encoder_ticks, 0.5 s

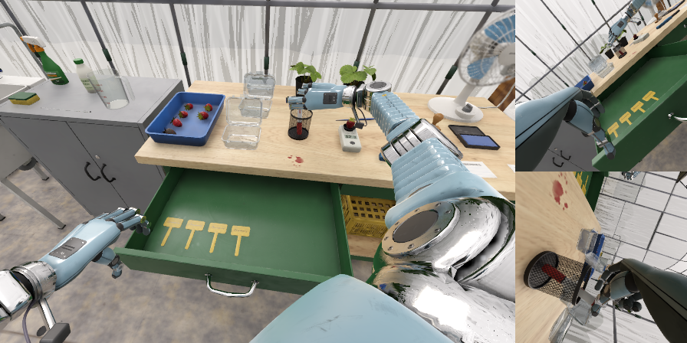R joints 27 65 2 35 -48 62 20, 579 -617 290, 80 -46 -38, 50 87 0, 36, tips 16 63 127, 25 115 128, 7 115 127, -9 63 71, -21 61 62. L joints 48 68 -68 126 -142 29 -145, 437 47 203, 5 -7 -100, -61 79 -9, 80, tips 16 -41 127, 24 -137 127, 6 -137 127, -11 -138 122, -28 -141 106. Torso joints 457. Camera 95 -49 670, 56 -42 -71, -60 -80 0
2351,2789,2071,2443,1501,2751,2280,36,16,63,127,25,115,128,7,115,127,-9,63,71,-21,61,62,2593,2823,1280,3480,434,2378,401,80,16,-41,127,24,-137,127,6,-137,127,-11,-138,122,-28,-141,106,457

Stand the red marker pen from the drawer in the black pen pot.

2198,2865,2172,2622,1516,2726,2397,36,16,63,128,25,116,128,7,116,127,-10,63,71,-20,61,62,2591,2822,1279,3479,433,2377,401,79,16,-41,127,24,-136,127,6,-137,127,-11,-138,122,-28,-141,106,458
